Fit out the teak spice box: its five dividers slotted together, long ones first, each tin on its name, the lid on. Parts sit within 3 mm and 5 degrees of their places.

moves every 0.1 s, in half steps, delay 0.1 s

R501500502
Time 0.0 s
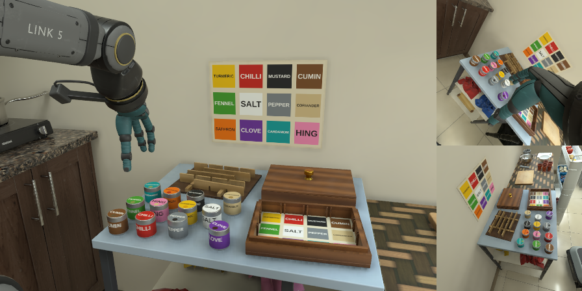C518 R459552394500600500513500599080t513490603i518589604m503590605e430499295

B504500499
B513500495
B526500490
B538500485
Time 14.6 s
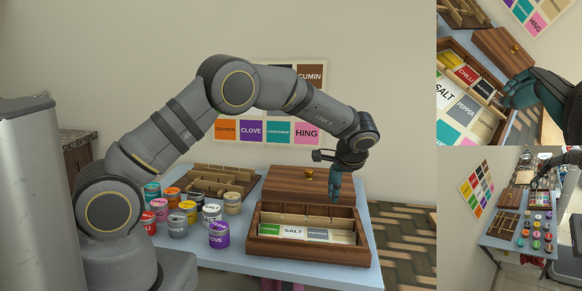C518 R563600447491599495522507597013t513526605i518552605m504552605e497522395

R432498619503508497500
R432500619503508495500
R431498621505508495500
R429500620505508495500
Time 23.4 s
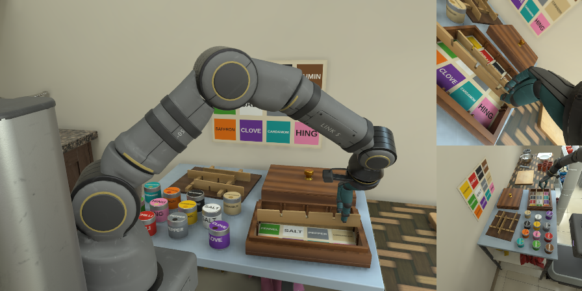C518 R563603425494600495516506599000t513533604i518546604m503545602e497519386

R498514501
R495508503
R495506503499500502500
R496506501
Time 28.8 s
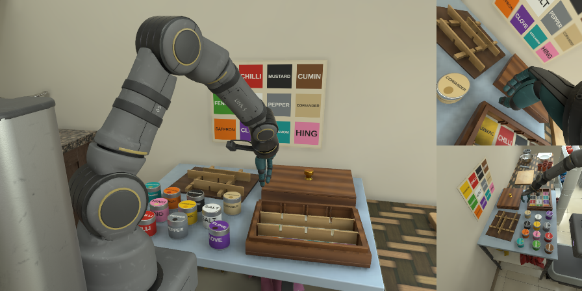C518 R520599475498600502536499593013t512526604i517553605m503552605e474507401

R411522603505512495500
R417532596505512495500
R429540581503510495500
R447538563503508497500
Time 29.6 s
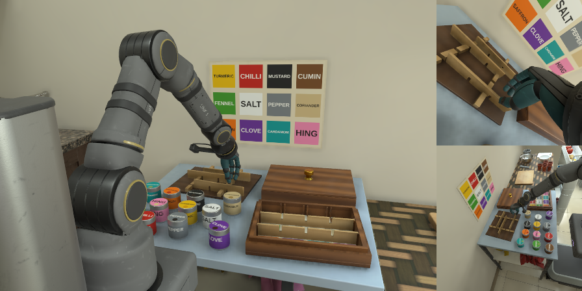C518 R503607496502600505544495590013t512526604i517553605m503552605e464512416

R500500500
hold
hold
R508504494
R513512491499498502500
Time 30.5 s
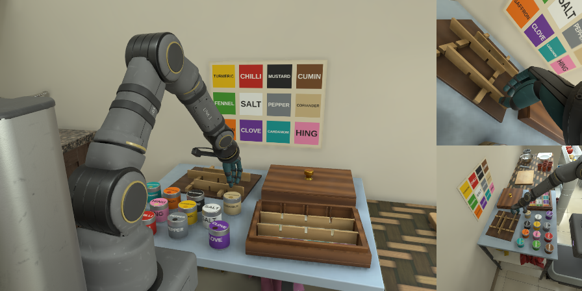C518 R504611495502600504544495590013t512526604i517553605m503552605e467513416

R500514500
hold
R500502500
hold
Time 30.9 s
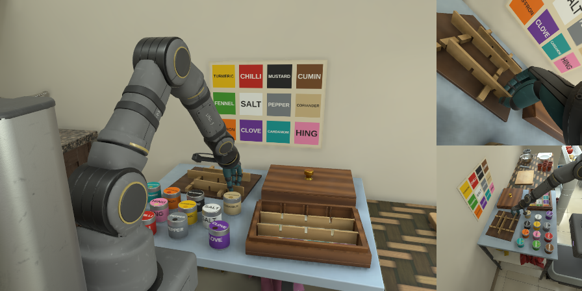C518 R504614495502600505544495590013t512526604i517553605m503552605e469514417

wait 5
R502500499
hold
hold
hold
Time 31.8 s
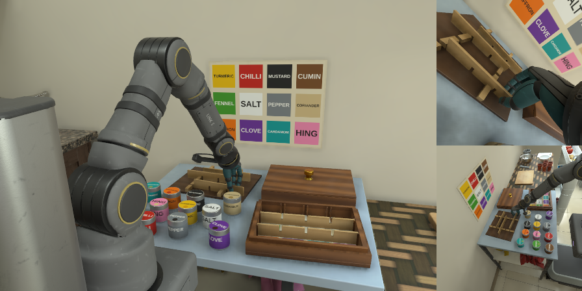C518 R504614495502600505544495590013t512526604i517553605m503552605e470514417

hold
Rt501506500i501496500m500494498
hold
Rt501507499i500495499m500494498
Rt501508498i500494498m500495498
Rt501509498i499494498m500495498
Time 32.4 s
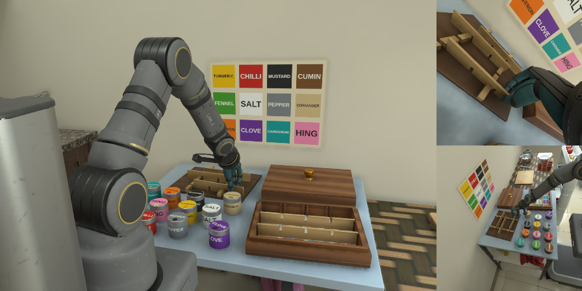C518 R504614495502600505544495590003t513532604i518548604m503547603e470514417

Rt501509498m500495498
Rt500510498i500495499m501494498
Rt500512496i500495498m501494497
Rt500513495i500494497
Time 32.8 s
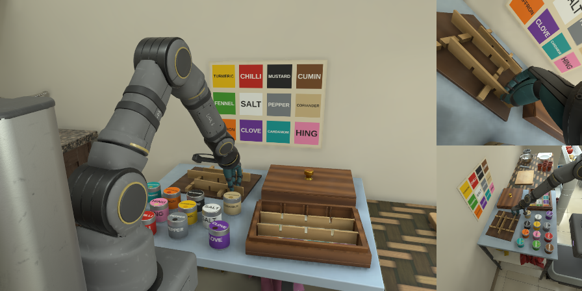C518 R504614495502600504544495590001t513533605i518546604m503546603e470514417

Rt500514494i499493497m500493496
hold
hold
R500482500
R500462500
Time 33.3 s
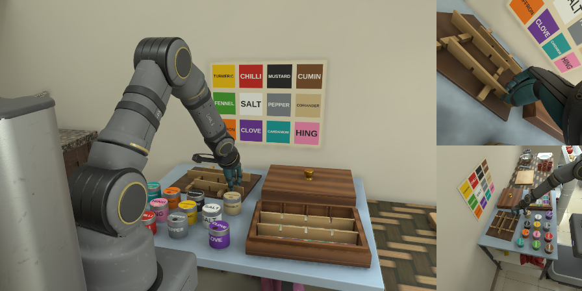C518 R504614495502600504544495590000t513533604i518546604m504545603e470514417

R500436500
R502420499500502500500
R509410488500514500500
R522410473498526501500
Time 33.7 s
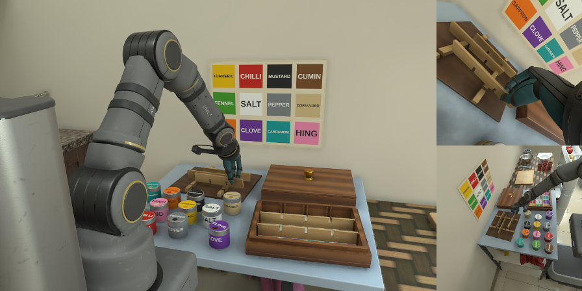C518 R504604495502600505544495590000t513533604i518546604m504545603e462510414

R538428448497538503500
R555452425497544503500
R568478406499548504500
R574492399499548504500
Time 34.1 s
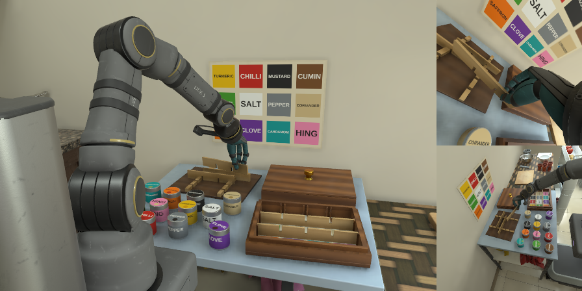C518 R510593486501600503562497579000t513533604i518546604m504545602e453506410

R574498397499550504500e481494493
R574502397497548503500
R574500399497548503500
R574500397497548503500
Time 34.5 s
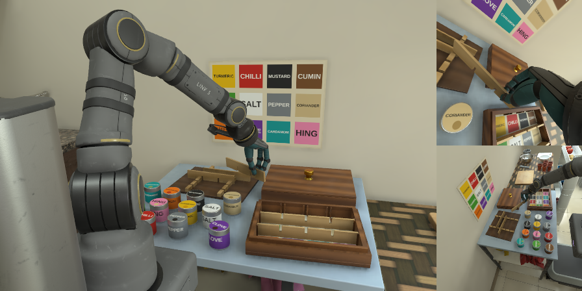C518 R521592471500600503579498562000t513533604i518546604m504545602e451505408

R576500398499548504500
R574500397499548504500
R574502397499548504500
R574502399499548502500
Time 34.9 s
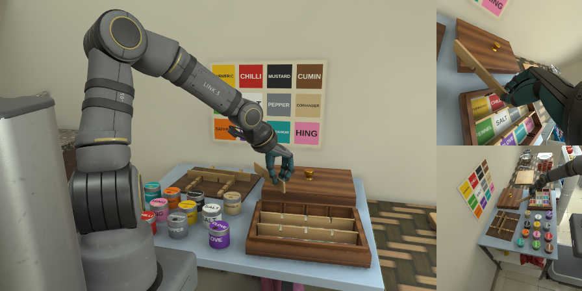C518 R533592454498600503592501538000t513533604i518546604m504545602e451505409

R574504399501548502500
R574510399501548502500
R571520401501548502500
R568530404499546504500
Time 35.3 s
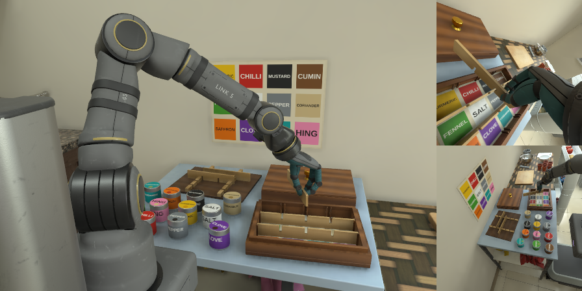C518 R545593438497600505599502511000t513533604i518546604m504545602e455507412

R559534418499540502500
R548532434501534502500
R529524460502522501500
hold
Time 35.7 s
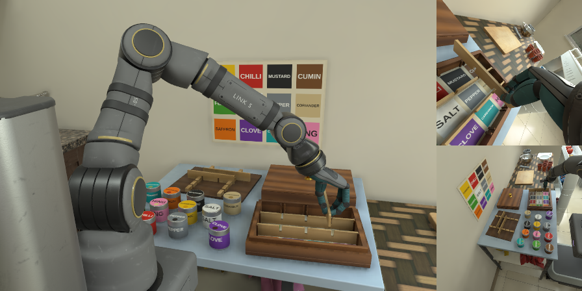C518 R556599422496600506599505485000t513533604i518546604m504545602e464512417

R503504495
hold
hold
hold
R499508502493496502500
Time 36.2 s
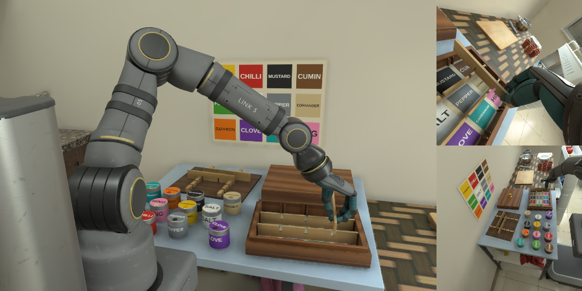C518 R557600421497600507598504482000t513533604i518546604m504545602e464512417

R501518504489492503500
R501522504
R501520502
R500516500
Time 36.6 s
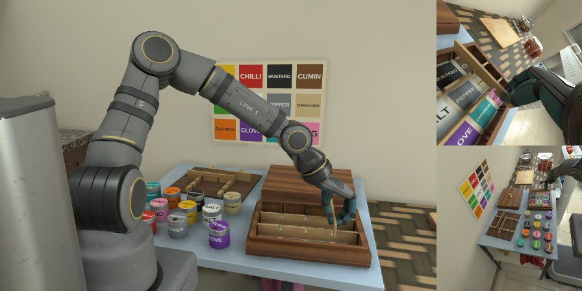C518 R557602421495600502599505485000t513533604i518546604m504545602e465514419

R500514500
R501510504
R502508507
R502506507502500499500
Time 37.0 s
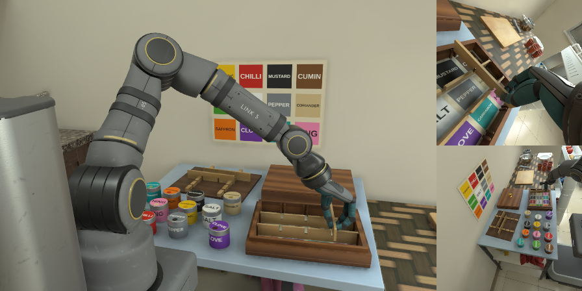C518 R557605421495600501599505486000t513533604i518546604m504545602e466515420

R499508502506500500500
R500510500509500498500
R501510498
R499508496504500499500
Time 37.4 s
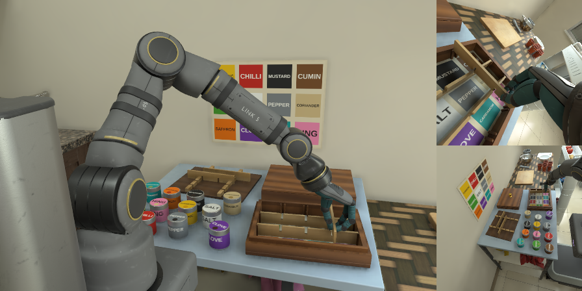C518 R557606421496600505599505486000t513533604i517546604m504545602e468514418

R499506496504500499500
hold
hold
hold
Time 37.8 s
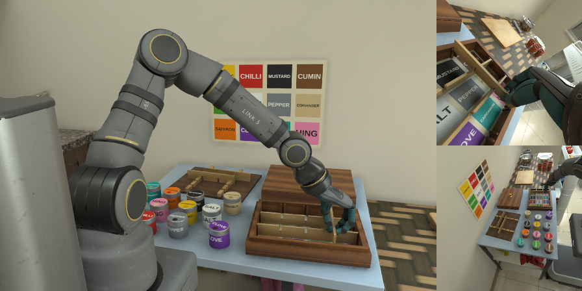C518 R557607421496600507599505486000t513533604i518546604m504545602e469513416

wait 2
R500506500
R500514500
R500520500
R501522498
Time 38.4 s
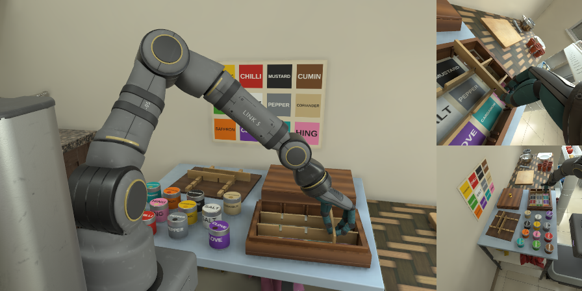C518 R556609421496600507599505486000t513533604i518546604m504545602e470514416

R501520498
R500518500
R500516500
R500512500
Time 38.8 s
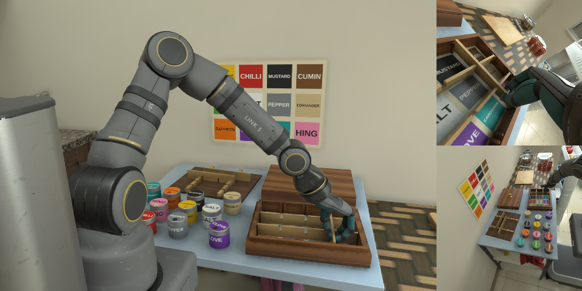C518 R557612421496600507599505486000t513533604i518546604m504545602e471514416

R500508500
hold
hold
hold
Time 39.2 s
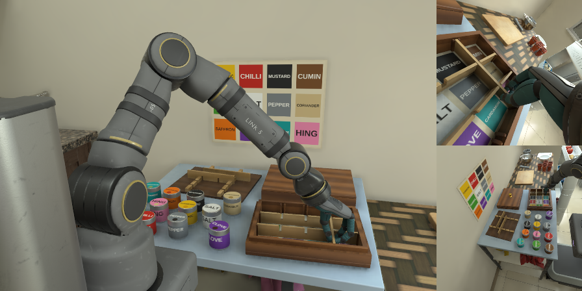C518 R557613421496600507599505486000t513533604i518546604m503545603e472515416

R500500500t500511496i500495498m500495498
R500502500t500504499i500498499m500498499
Rt500499500i500501500m500501500
Rt500499500i500501500m500501500
Rt500498500i500502500m500502500
R500496500t500498500i500503500m500503500
R500474500t500497500i500503500m500503500
R502450501t500496499
R499434502t500497500i500501501m500502502
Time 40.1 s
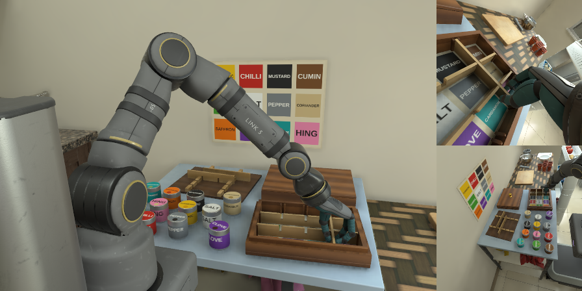C518 R557612421496600507599505486008t513529605i518550604m503549603e470514416

R498434508500498500500i500501501m500503502
R485444533498488499500i500502501e458488502
R472458567498474499500m500502501e458488502
R455476600497462497500
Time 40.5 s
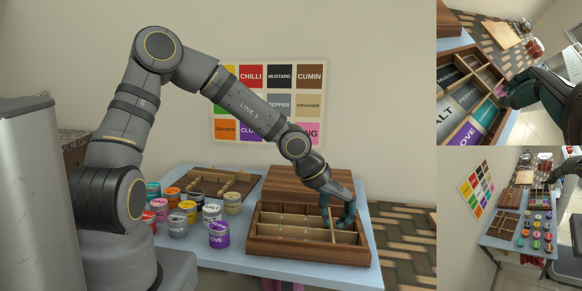C518 R555601423496600506599504489013t513526605i518552605m503551605e464511416

R448488621499456498500
R441496629499452496500
R440498633499452496500
R438500635499450496500
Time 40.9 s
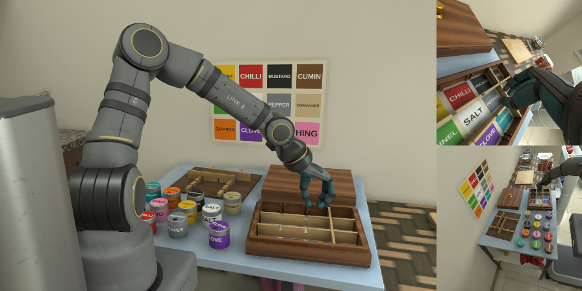C518 R548599440497600504599503510013t513526605i518552605m503552605e459510416

R440500635499450496500
R440500635501450496500
R440500635501452496500
R439500633501452496500
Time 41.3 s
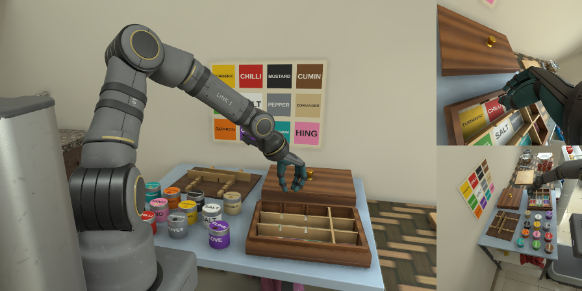C518 R537599465499600503591500541013t513526605i518552605m503552605e457511418

R439500633501452496500
R440498633501452496500
R440500633501452496500
R440502633503450497500
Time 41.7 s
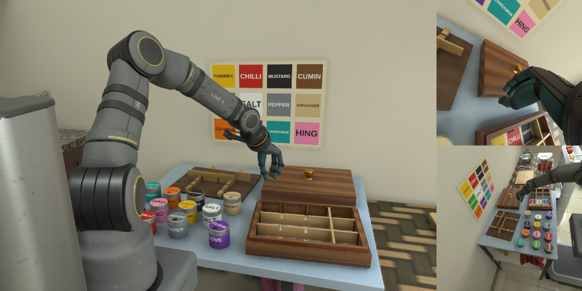C518 R527599487500600502577498564013t513526605i518552605m503552605e458515422

R441508631503450497500
R443520630503452497500
R445532622503454497500
R454540604502460499500
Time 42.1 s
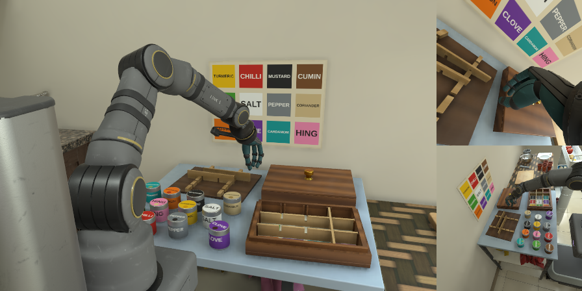C518 R519600506502600503559497581013t513526605i518552605m503552605e461520427

R465538578504468499500
R480526546504480501500
R492514523
R498504508502496501500
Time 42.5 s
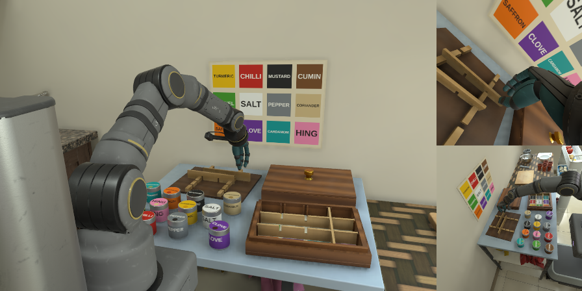C518 R512606521502600504541496591013t513526605i518552605m503552605e465530432

hold
hold
hold
R501520498
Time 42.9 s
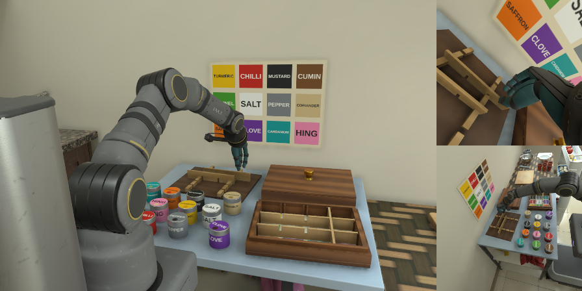C518 R511607522502600505540495592013t513526605i518552605m503552605e466531433

R501536498501500498500
R501542498
R501532498
R501518498
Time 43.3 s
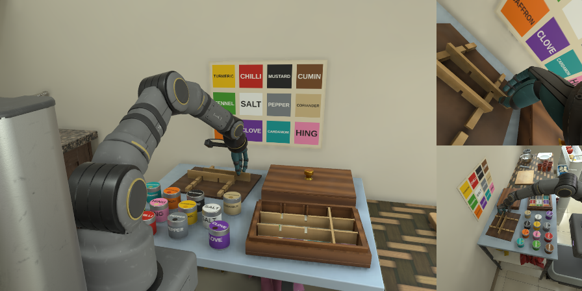C518 R511612522502600505540495592013t513526605i518552605m503552605e467532433

hold
hold
hold
Rt500506500i500497500m500496500
Rt500508499i500494499m500494498
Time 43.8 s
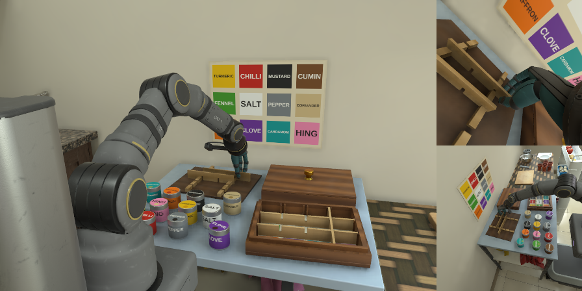C518 R511614522502600505540494592012t513527605i518552605m503552605e467533434

Rt500508498m500493497
Rt501508498i500493498m501493497
Rt501510498i500493498m501494497
Ri500493497m501493496
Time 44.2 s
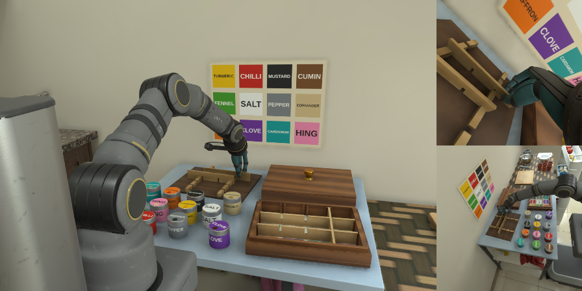C518 R511614522502600505540495592001t513532604i518546604m504546603e467533434

Rt501509497i499493497
hold
Ri499493497m500494496
Ri499493497
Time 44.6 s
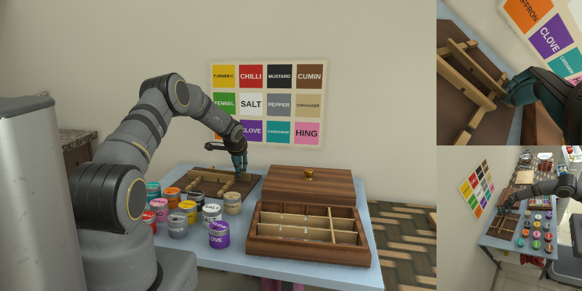C518 R511614522502600505540495592001t513532605i518545604m504545602e467533434

hold
hold
R502482501
R502462501
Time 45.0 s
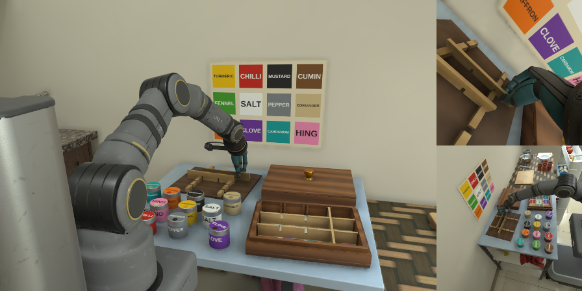C518 R511613522502600505540495592000t513531605i517544604m504544602e467533434

R502438501
R501422496
R506412483499512502500e467460483
R512410462499526502500
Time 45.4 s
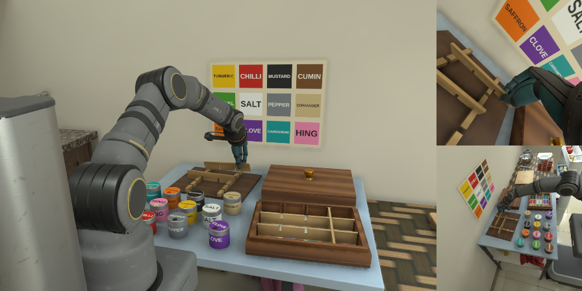C518 R512604522503600505540494592000t513531605i517544604m504544601e466530432

R523428427497540503500
R533454399497546503500
R540478376497550503500
R544492369497550503500
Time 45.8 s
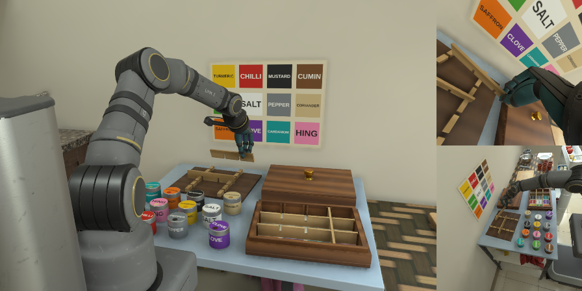C518 R516593507502600504561496579000t513531605i517544603m504543601e456518426

R545498365497552503500
R545500365497552503500
R546502363499552504500
R544500365499550504500
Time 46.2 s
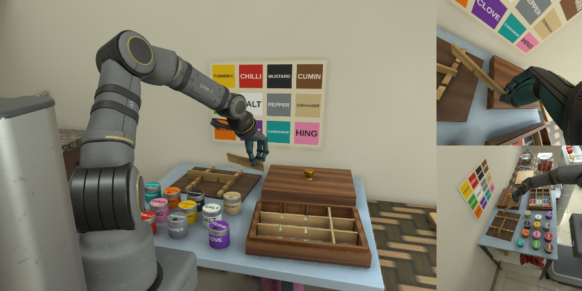C518 R523592485500600503581498558000t513531605i517544603m504543601e451512419

R544500365499550504500
R544500365499550504500
R545502365499552504500
R545502365499552504500
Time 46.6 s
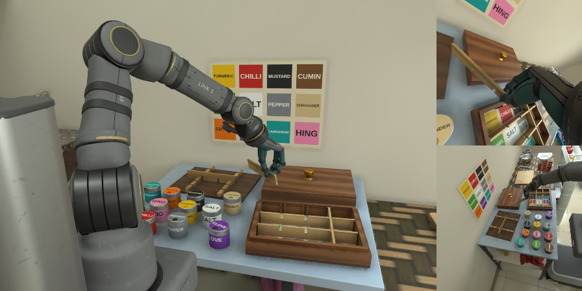C518 R530592463499600504594500533000t513531605i517544603m504543601e447508415

R545504365499552504500
R545508365499550504500
R544518369499550504500
R543526375499548504500
